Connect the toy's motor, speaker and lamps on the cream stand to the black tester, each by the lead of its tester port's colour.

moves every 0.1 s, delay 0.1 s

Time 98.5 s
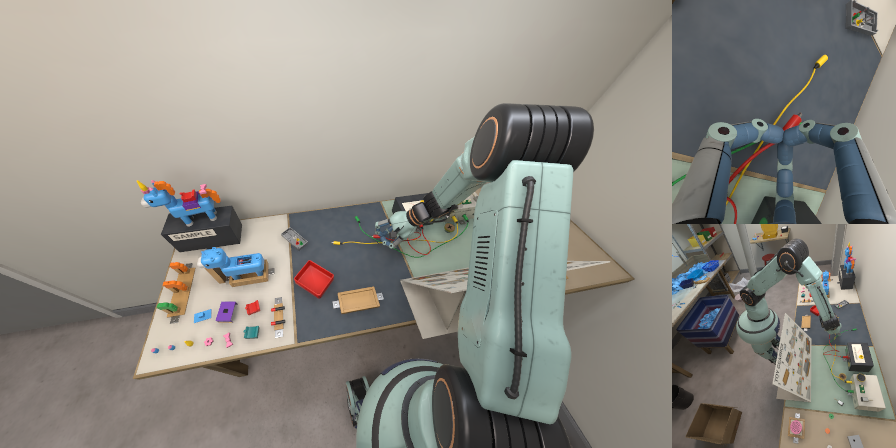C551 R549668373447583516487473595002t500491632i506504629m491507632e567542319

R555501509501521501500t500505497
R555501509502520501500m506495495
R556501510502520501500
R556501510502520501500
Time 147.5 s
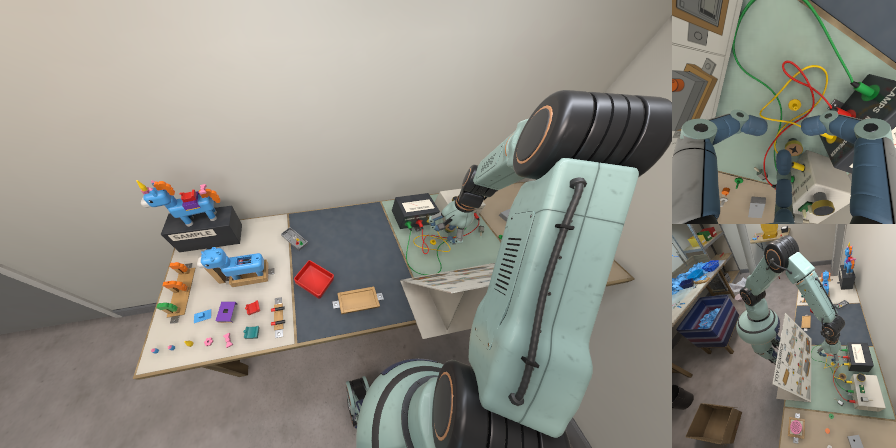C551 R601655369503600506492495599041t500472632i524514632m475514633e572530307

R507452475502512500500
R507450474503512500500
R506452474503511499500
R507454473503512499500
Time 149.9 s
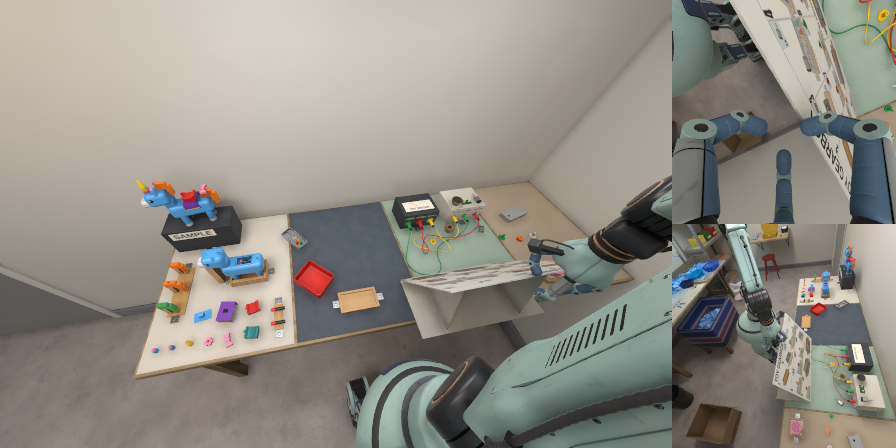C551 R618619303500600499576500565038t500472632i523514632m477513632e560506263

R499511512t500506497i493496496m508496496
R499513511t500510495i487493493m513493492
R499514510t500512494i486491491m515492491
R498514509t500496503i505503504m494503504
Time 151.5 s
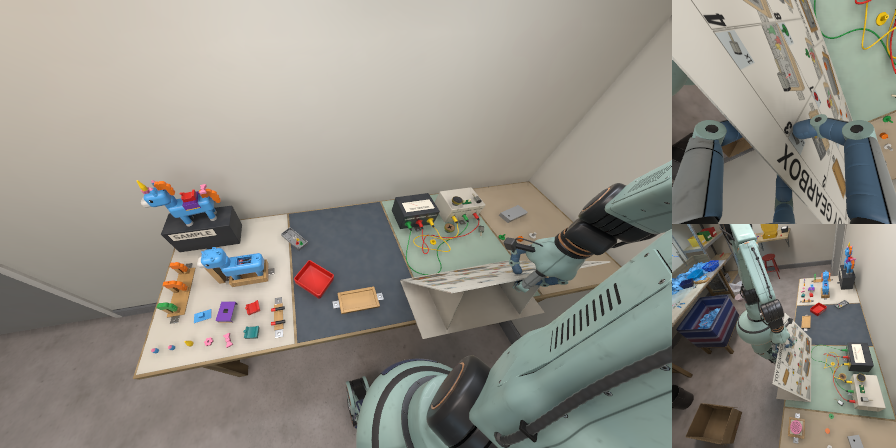C551 R617629311500600500576500565020t500481633i516509633m484509633e566509270

Rt500504500m505497500
Rt500504500m505497500
Rt500504500m505497500
Rt500504500i500500499m505497499
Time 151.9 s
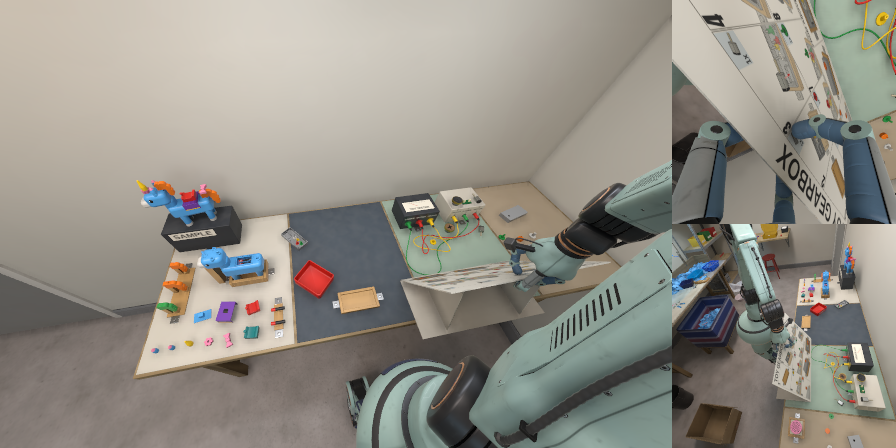C551 R617629311500600500576500565013t500486633i516509633m490506633e566509270

Rt500505500m505497499
Rt500505500m505497500
Rt500505500
Rt500505500m502499500
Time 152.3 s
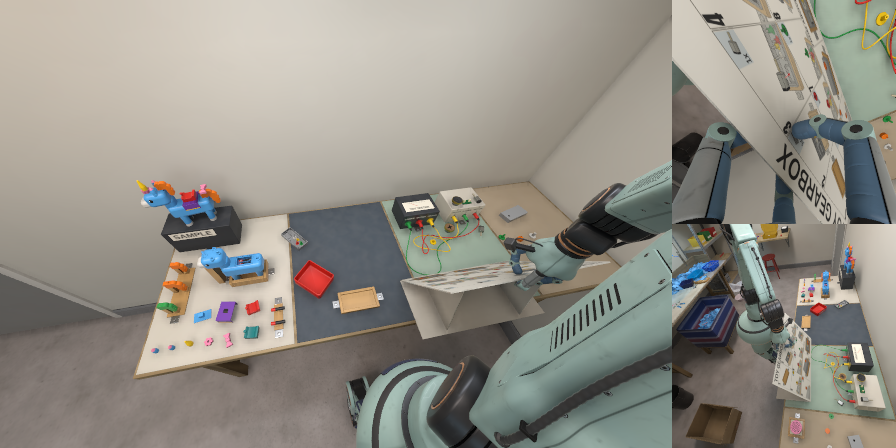C551 R617629311500600500576500565006t500491634i516509633m495503634e566509270

Rt500501499i499499499m502499498
Rt500502497i497498498m503497496
hold
Rt500503498i496498499m504497497
R500500500
Rt500504498i495497498m506496496
hold
R500499503
R499497507
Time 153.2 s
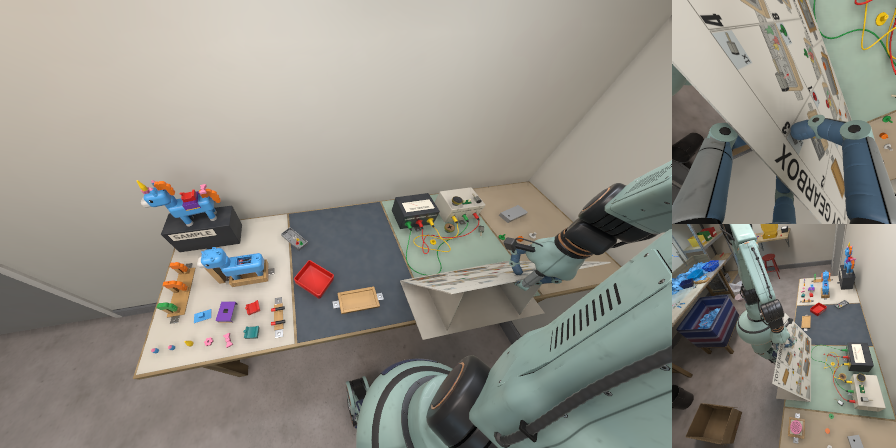C551 R617629311500600500576500565004t500492633i515508632m495503633e566509271

R498495512
R497493516
R496491521
R495490525
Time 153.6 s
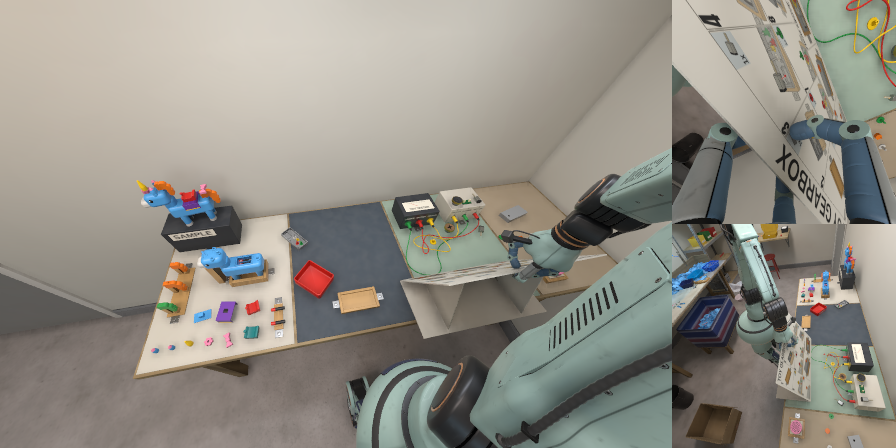C551 R616626317500600500576500565003t500492633i514507632m495503633e566509272

R495490527
R495490525i496499498
R497488520500499500500t500505497i496498497m507495495
R498485514501498500500i495498497m508495494
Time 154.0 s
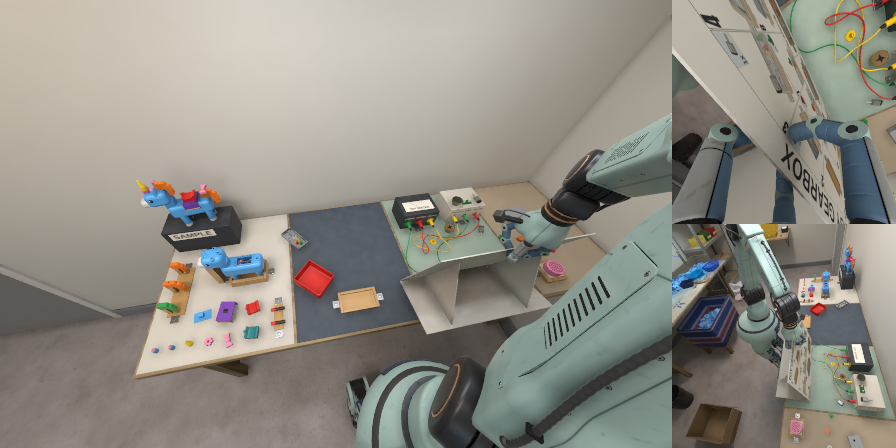C551 R614622328500600499576500566002t500492633i513507632m496503633e566510275

R499482507501494500500t500506496m508494493
R500480501500489500500t500506496i494497497m509494493
R501479498500481500500t500507496i494496496m510493492
R501480497500473500500t500507495i493496495m511493491
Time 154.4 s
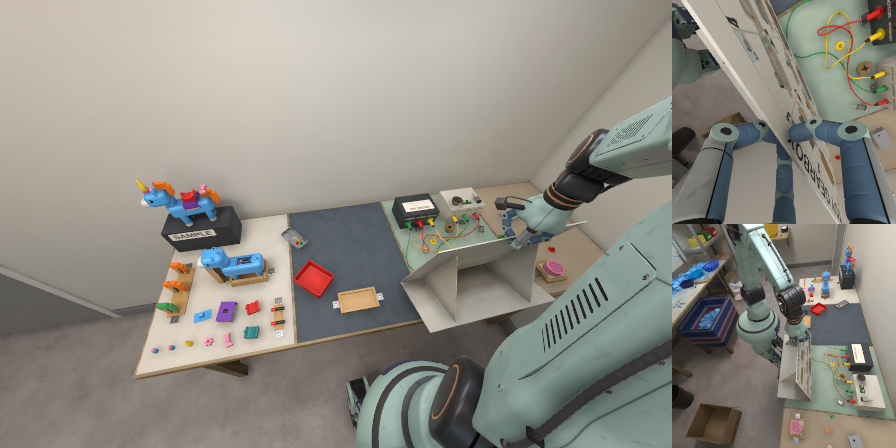C551 R614614331500600500566500575001t500493633i512507631m496503633e564509272

R501482499500467500500t500508494i492495494
R501483501500462500500m512492490
R501486504500461500500t500509494i491495494m513492489
R501488506500460500500t500509493i491494493m513491488
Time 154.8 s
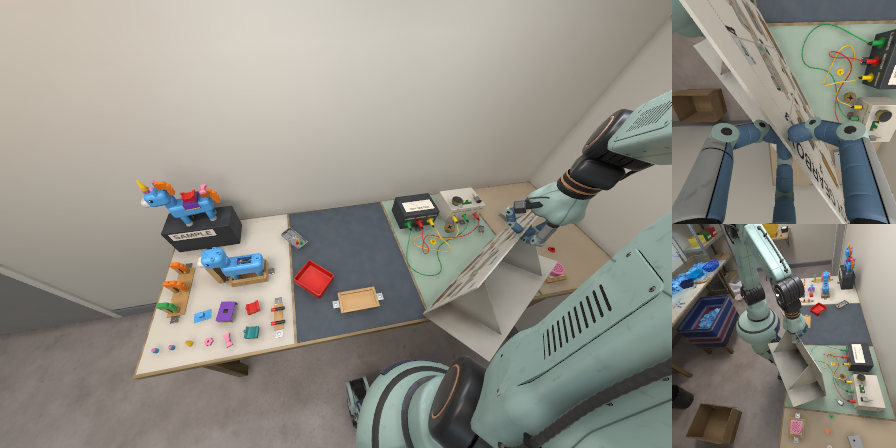C551 R614606331501600500521500598001t500493633i511507631m496503633e562508270

R499491507500460500500t500510493i490494492m514491487
R499492507500460500500i489494492
R499494508500459500500t500511492i489493491m515490486
R499497508501459499500i488493490m516490485
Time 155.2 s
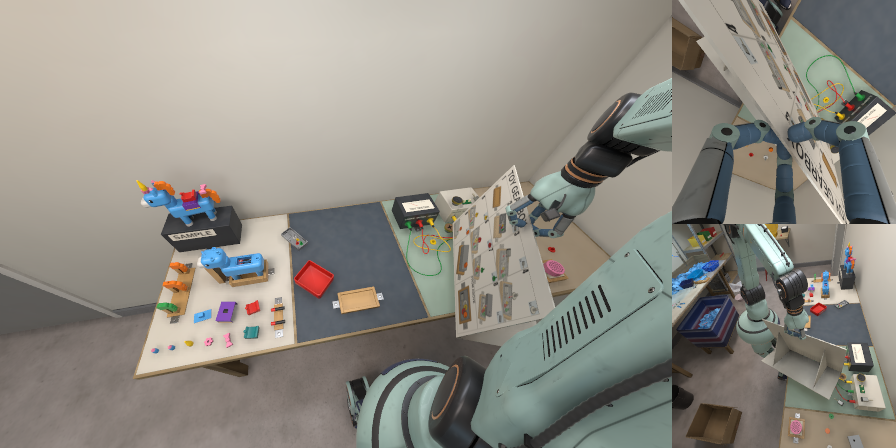C551 R614603334501600500461501592000t500493633i511507631m496503634e562508271

R499499507501460499500t500511491
R498501506500460500500t500512491i487492490m517489484
R498503505500460500500t500512490i486492489m518489483
R499505503500460500500t500513490i485491488m519489482
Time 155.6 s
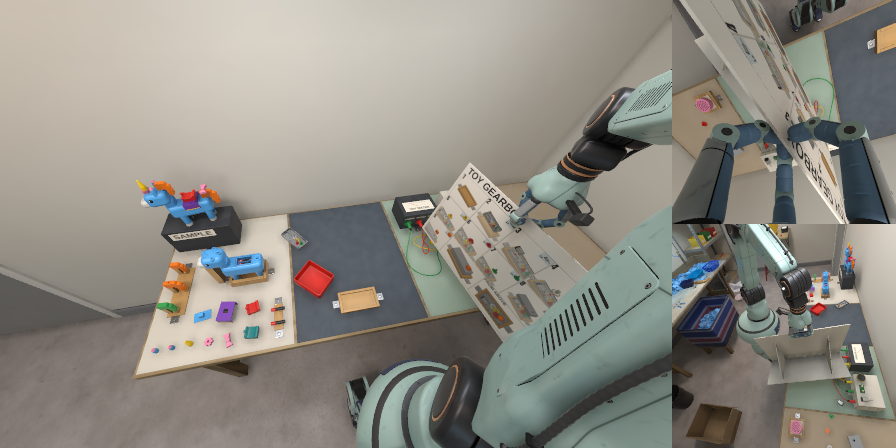C551 R613603337501600500415501553000t500493633i511506631m496503633e563509273

R499507501500459500500t500514489i485491487m519488481
R499510498500460499500i484491487
R500512495501461499500t500515488i484491486m520488480
R501513492501461500500
